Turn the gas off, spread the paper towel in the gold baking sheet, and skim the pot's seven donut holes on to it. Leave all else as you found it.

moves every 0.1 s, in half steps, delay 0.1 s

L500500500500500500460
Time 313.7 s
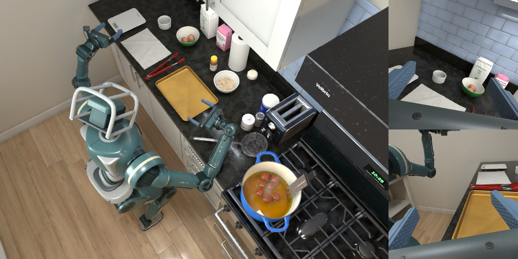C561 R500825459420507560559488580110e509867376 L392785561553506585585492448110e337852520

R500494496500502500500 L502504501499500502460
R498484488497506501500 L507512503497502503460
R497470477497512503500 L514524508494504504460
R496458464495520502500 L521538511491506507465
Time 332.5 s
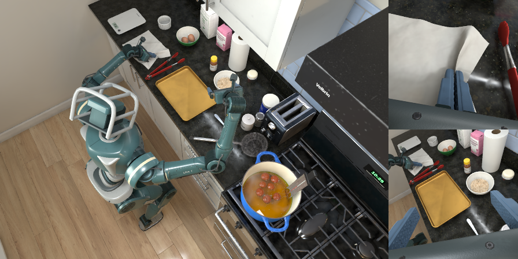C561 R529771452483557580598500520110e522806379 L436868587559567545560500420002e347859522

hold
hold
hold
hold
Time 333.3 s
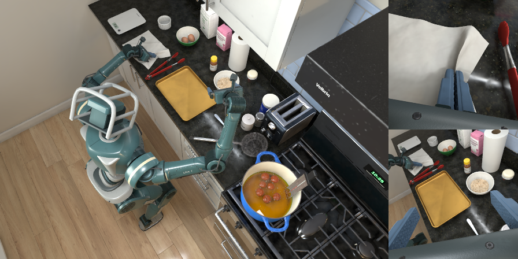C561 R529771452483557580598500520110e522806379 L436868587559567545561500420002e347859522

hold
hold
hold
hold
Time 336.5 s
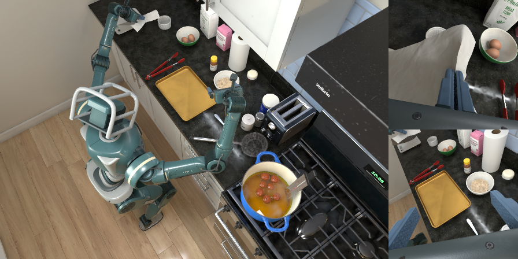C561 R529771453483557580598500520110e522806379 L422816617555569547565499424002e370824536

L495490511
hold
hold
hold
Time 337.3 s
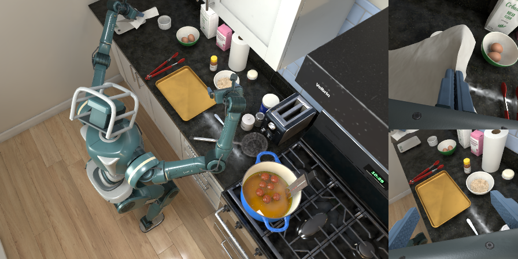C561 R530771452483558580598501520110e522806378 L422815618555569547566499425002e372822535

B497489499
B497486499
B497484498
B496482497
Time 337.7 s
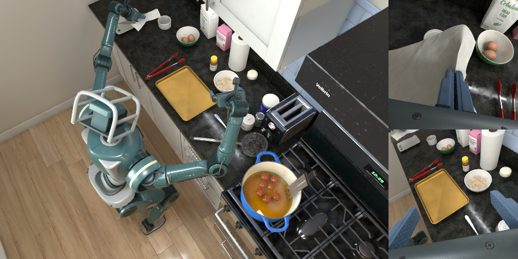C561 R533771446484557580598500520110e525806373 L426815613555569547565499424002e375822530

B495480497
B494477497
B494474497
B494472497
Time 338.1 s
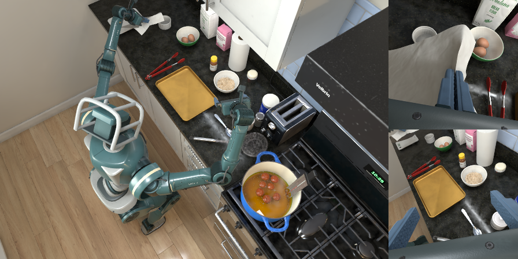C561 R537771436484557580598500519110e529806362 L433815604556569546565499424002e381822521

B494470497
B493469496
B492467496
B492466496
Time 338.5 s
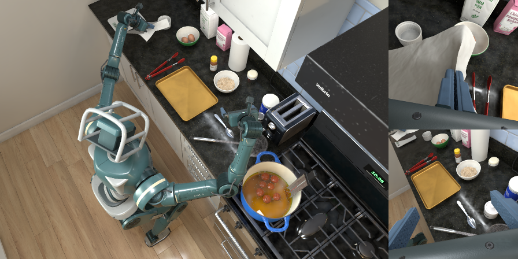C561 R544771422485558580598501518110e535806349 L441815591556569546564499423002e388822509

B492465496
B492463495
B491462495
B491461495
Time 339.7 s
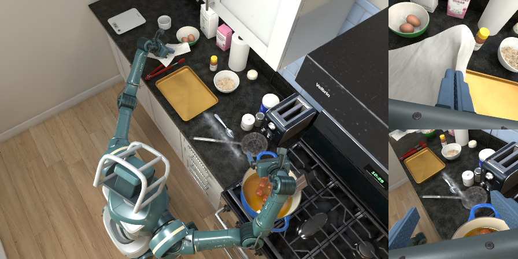C561 R568771369489557581599501513110e556806297 L472815542558569543560499420002e416822463

B492463495
B492464496
B492465496
B492467496
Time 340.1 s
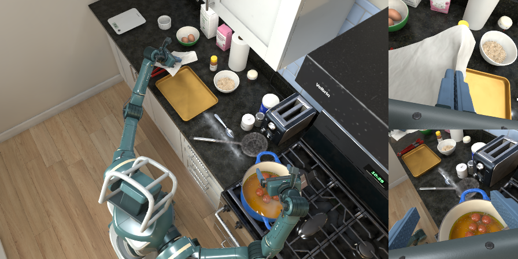C561 R575771353490557581599501512110e562806280 L482815527559569543559499420002e424822448

B493469496
B494471497
B494473497
B494475497
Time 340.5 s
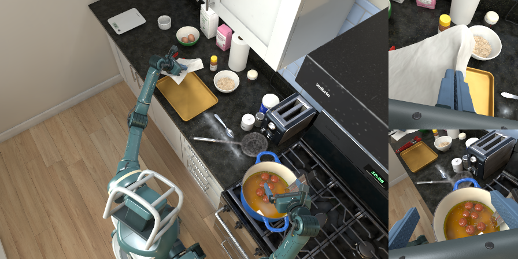C561 R581771339491557581599501511110e566806267 L489815515559569542559499419002e431822436

B494476497
B495479497
B496481498
B497484498
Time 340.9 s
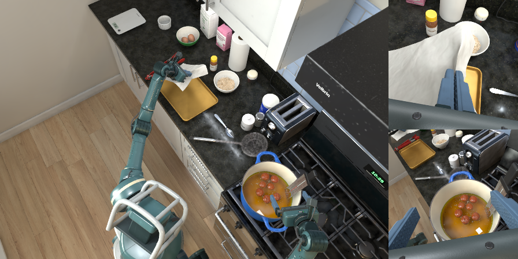C561 R585771329491557581599501510110e570806257 L494815505560569542558499418002e435822428

B497487498
B497490498
B498492499
B499494500
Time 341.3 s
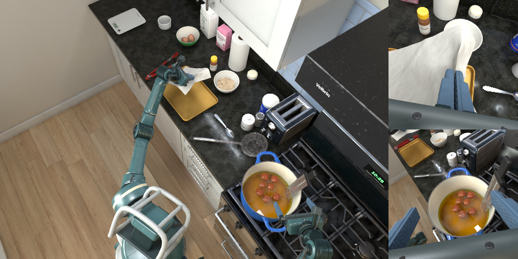C561 R586771324492557581600501510110e571806252 L497815501560569541557499418002e437822424

hold
hold
hold
hold
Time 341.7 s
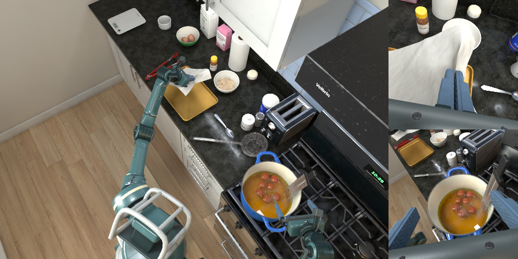C561 R587771323492557581600501510110e572806251 L497815500560569541557499418002e438822422

hold
hold
hold
L500510500
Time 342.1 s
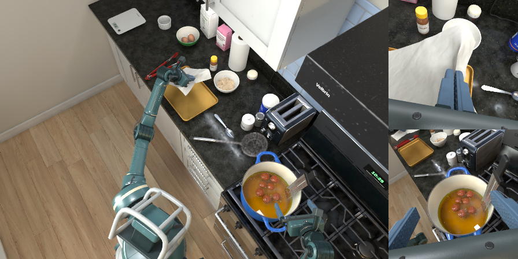C561 R587771323492557581600501510110e572806251 L497815500560569541557499418002e438822422

L501524498
L503542499
L503558497
L503572497
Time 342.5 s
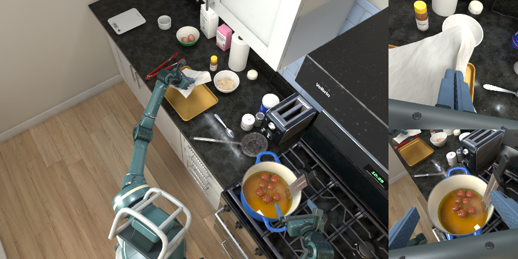C561 R587771323492557581600501510110e572806251 L498824499560569541558499418002e435828422

L503582497
L504586495
L502588494
L504584495
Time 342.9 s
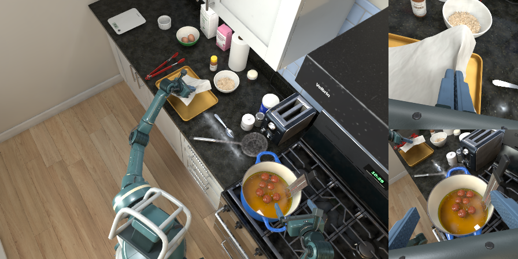C561 R587771323492557581600501510110e572806251 L499840499560569541558499418002e430837421

L503582497e482544486
L503572497
L503562497502502501500
L503546497
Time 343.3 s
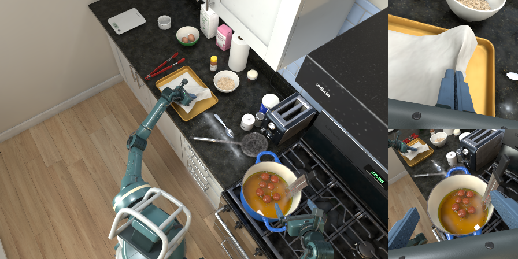C561 R587771323492557581600501510110e571806251 L499858498560568542557500418002e425847418

L502538496500500500500
L502530496
L502524496
L503516499
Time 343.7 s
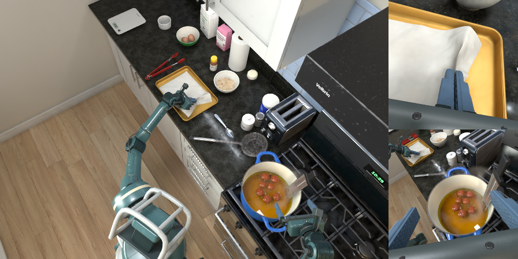C561 R587771323492557581600501510110e571806251 L500865497560568542557500418002e423850417

L503510499
L500506500
hold
hold
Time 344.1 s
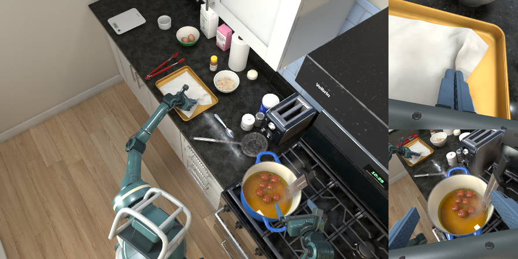C561 R587771323492557581600501510110e571806251 L500866497560568542557500418002e423850417

hold
L500500500500500500540
hold
hold
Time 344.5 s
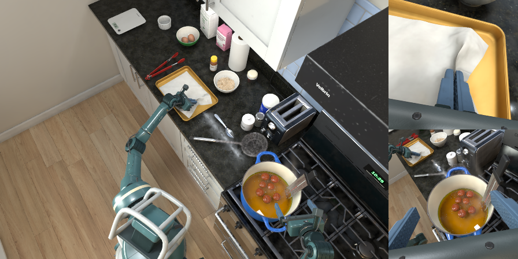C561 R587771323492557581600501510110e571806251 L500866497560568542557500418012e423850417

hold
hold
hold
hold
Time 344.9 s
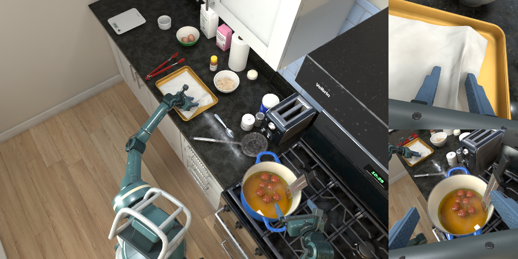C561 R587771323492557581600501510110e571806251 L500866497560568542557500418042e423850417

hold
hold
hold
hold
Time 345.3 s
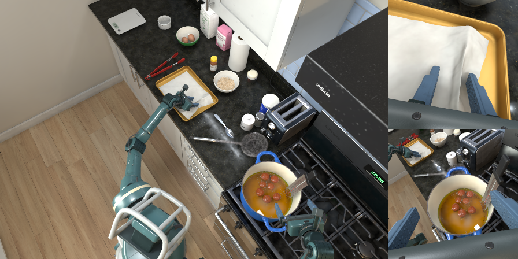C561 R587771323492557581600501510110e571806251 L500866497560568542557500418042e423850417

hold
L500494500
L500484500
L502470496
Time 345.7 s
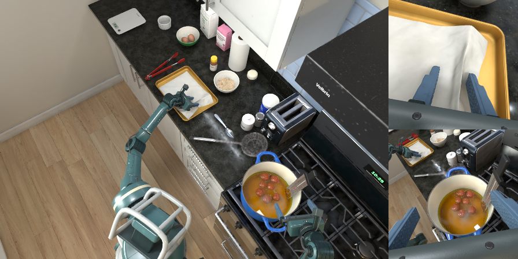C561 R587771323492557581600501510110e571806251 L500864497560568542557500418042e423850417

L504460491501504498500
L507456477502508496500
L513460460500514494500
L519472439501522492500
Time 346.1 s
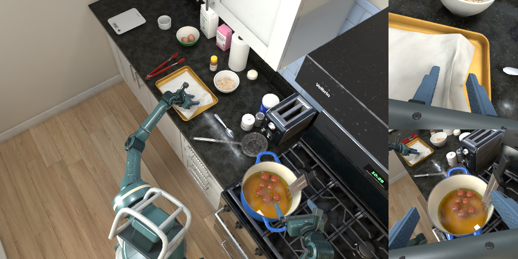C561 R587771323492557581600501510110e571806251 L502856492564566538552499415042e422848418

L524482421502530490500e470518488
L525490411503532488500e468524484
L523494403504534486500e467526482
L522496401504536486500e471526481
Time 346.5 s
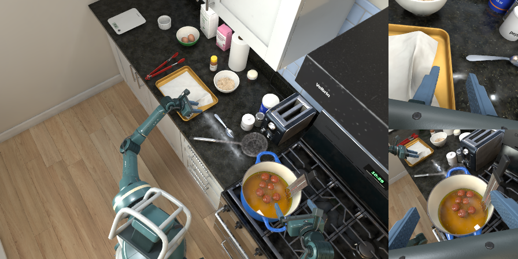C561 R587771323492557581600501510110e572806251 L507853473577560524531498405042e414852415

L523496403501536487500
L522496405501536487500
L522494407502536486500
L520492415503532488500
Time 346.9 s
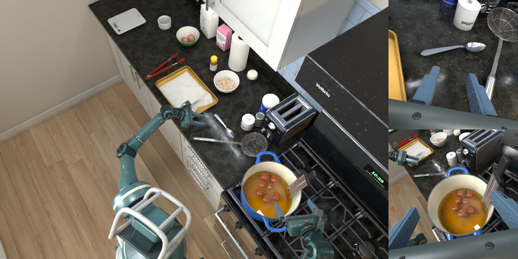C561 R587771323492557581600501510110e572806251 L511852455585553506508498400042e411856412

L519494428502528490500
L514494445501524492500
L509496463500516494500
L505496478500510496500
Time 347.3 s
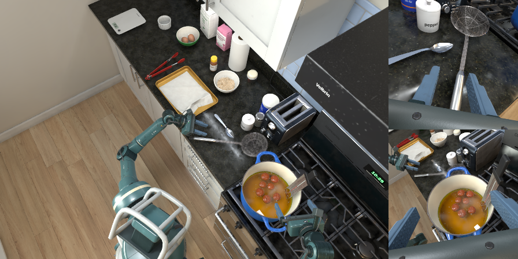C561 R587771323492557581600501510110e572806251 L515851440588546489487500401042e411860409

hold
hold
hold
L503508499
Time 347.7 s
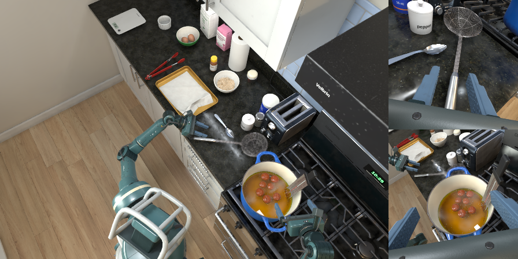C561 R587771323492557581600501510110e572806251 L515850439588545487485500401042e412861409

L509514495501500498500
L515526491500500496500
L517534490498502495500e511530485
L518540488498502495500
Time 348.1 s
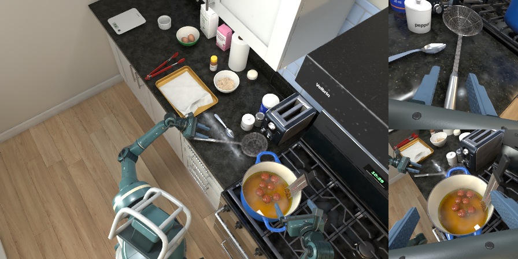C561 R587771323492557581600501510110e572806251 L518855438589544487485500401042e412863408

L517538490
L515536491501500498500
L513530495499500497500
L510524498
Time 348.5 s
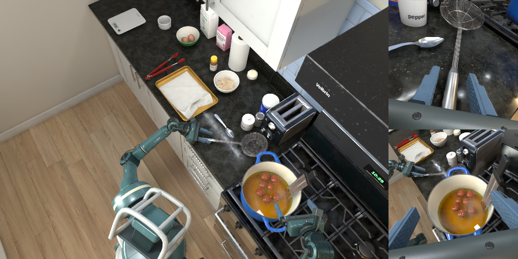C561 R587771323492557581600501510110e571806251 L521862436590541486484500401042e414868405

L507518499
L503512499
L503508499
hold
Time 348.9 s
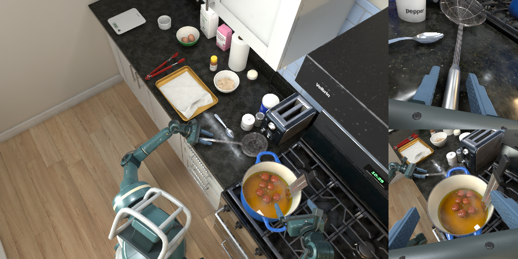C561 R587771323492557581600500510110e571806251 L522866435590541486484500401042e415870404

hold
L500504500
hold
L500504500501500498460
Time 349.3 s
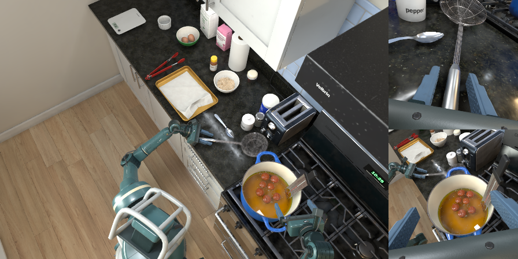C561 R587771323492557581600501510110e571806251 L522866435590541486484500401042e415870404

L502502501501500498460
L502502501500500500460
hold
hold
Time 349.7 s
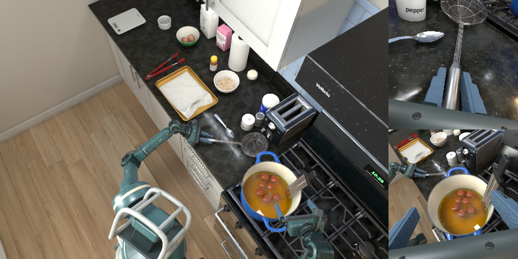C561 R587771323492557581600501510110e571806251 L523866435590541486484500401020e415870404

hold
hold
hold
L500492500
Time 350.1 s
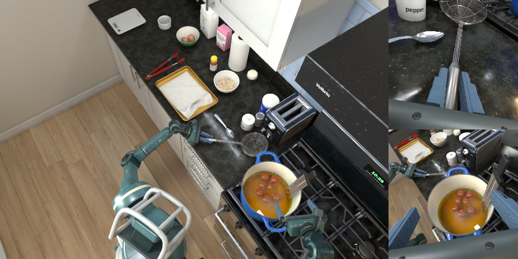C561 R587771323492557581600501510110e571806251 L523866435590541486484500401019e415870404

L497484501
L496468500
L494454500
L492436494498498499500
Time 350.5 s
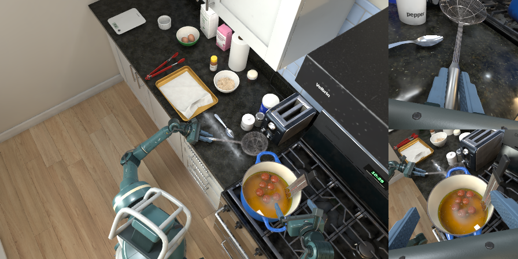C561 R587771323492557581600501510110e571806251 L522860435590542486484500401019e414868406

L489426491498496499500e497474516
L488414486499492502500e498468521
L491412481498492504500
L491410475498492506500
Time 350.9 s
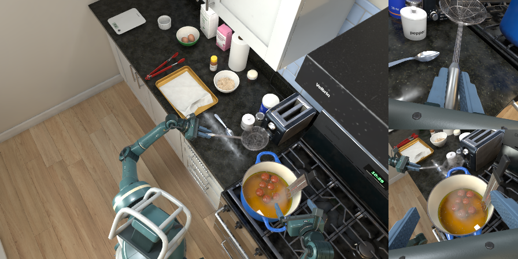C561 R587771323492557581600501510110e571806251 L519843432589544490490499401019e414860411

L490410472498492506500
L490410468498490506500
L492414462495490507500
L493416456494492508500e536450524
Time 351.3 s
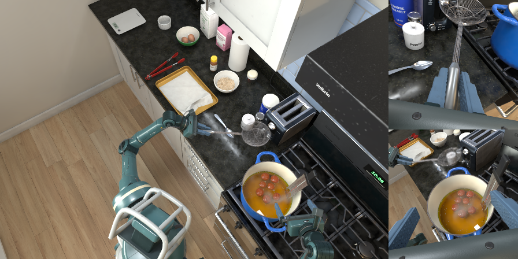C561 R587771323492557581600501510110e571806251 L517824425587550496497496400019e416848417

L494418452494492508500e547452522
L496420446494492508500e554446521
L498422443494492508500e562444517
L498424438494494510500e571440512
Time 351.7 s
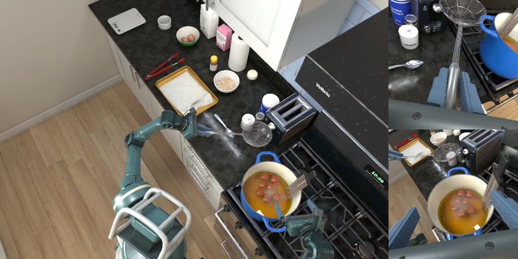C561 R587771323492557581600501510110e571806251 L516807414582558499505492400019e428836421

L499428435493494512500e573432507
L501432431493494512500e555418504
L503436425493494512500e538404497
L504438424490494513500e528396490
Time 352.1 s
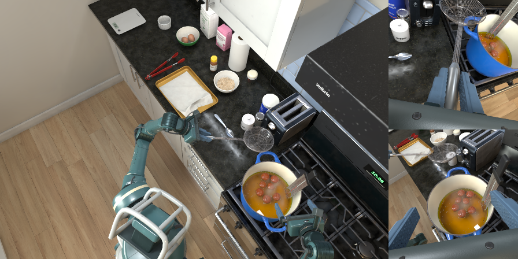C561 R587771323492557581600501510110e571806251 L516793399574567500511487401019e440818422

L505440422489494515500e525394482
L505446420489496517500e524396473
L509448417489496517500e524398464
L511450416488496519500e522400457
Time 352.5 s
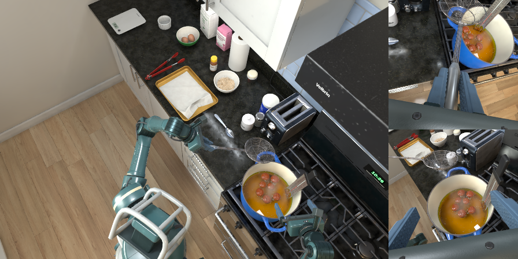C561 R587771323492557581600501510110e571806251 L518781381564577496517481403019e446795416

L513452417487496521500e522402448
L516456416486496522500e526408439
L519458415485496524500e531416431
L522460416485496526500e541424424
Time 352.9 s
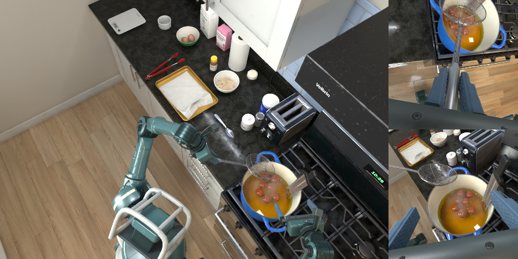C561 R587771323492557581600501510110e571806251 L521771363548587489525475406019e453775403

L525462419487496527500e542432416
L527468431488498523500e540446419
L524472443490498520500e535460426
L518480462492498514500e528476444
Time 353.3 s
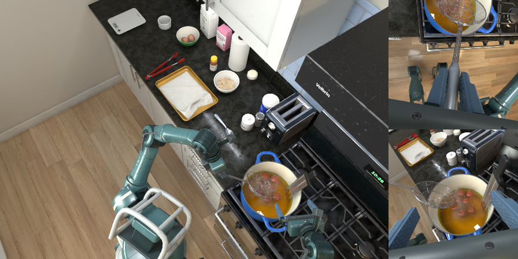C561 R587771323492557581600501510110e571806251 L526765349532593482531472409019e460765389

L512490477494498508500e521488465
L505496489e510494487
L501498498500500500500
hold
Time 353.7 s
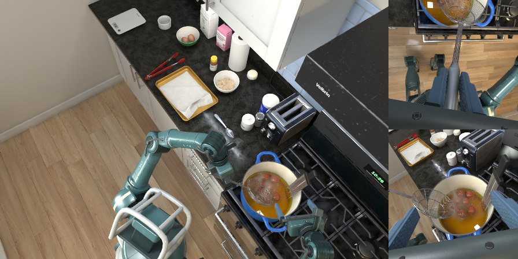C561 R587771323492557581600501510110e571806251 L528763344526594479534471410019e464762381

hold
hold
hold
L506506502497498501500
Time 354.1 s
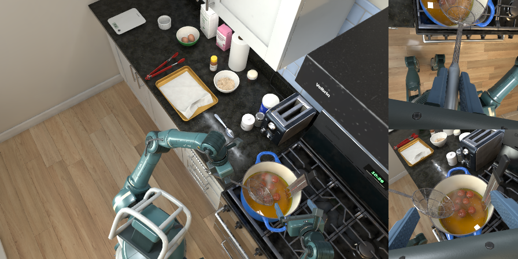C561 R587771323492557581600501510110e572806251 L528763344526594479534471410019e464762381

L512512503494496504500
L522524505494496510500
L530534506492494514500
L537544505491494520500
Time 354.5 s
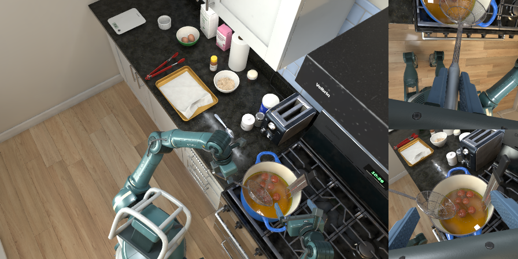C561 R587771323492557581600501510110e572806251 L532768345520595476539470413019e469764381

L540546504493494523500
L540548504493494521500
L533548505495494517500
L522546505497496512500
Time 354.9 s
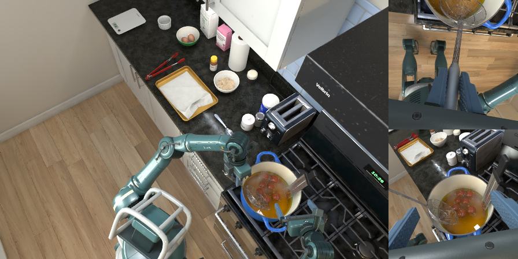C561 R587771323492557581600501510110e572806251 L540779346505596471548472417019e479770377

L512544503500498506500
L508542501498498504500
L506540502
L503536503499500497500
